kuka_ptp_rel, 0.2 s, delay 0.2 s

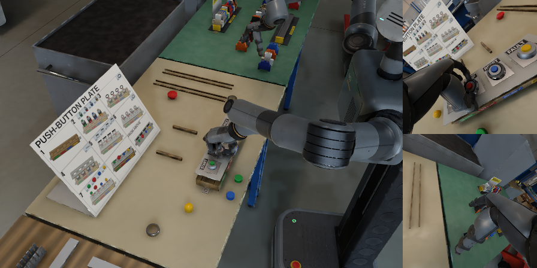R joints 75 120 -71 123 -106 77 -100, 441 -430 152, 0 0 -100, 58 -82 0, 96, tips 17 -13 122, 29 106 123, 6 107 125, -18 107 121. L joints 115 69 -117 116 -110 42 -110, 522 105 67, 2 1 -100, -98 21 -1, 20, tips 18 -21 108, 26 -70 110, 6 -45 63, -14 -42 57. Torso joints 618. Base. Camera 455 949 991, 10 -70 -71, -99 -14 0

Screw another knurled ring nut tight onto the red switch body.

R: PTP_REL {A1 -0.01, A2 0.06, A3 -0.03, A4 0.00, A5 0.02, A6 -0.07, A7 -0.03}
L: PTP_REL {A1 0.28, A2 -0.69, A3 0.33, A4 -0.08, A5 0.20, A6 1.86, A7 2.22}
L: GRIP(4.7)
L: SET_thumb({thumb_x -0.5, thumb_y 6.8, thumb_z 2.0})
L: SET_index({index_x 1.0, index_y -6.9, index_z 2.6})
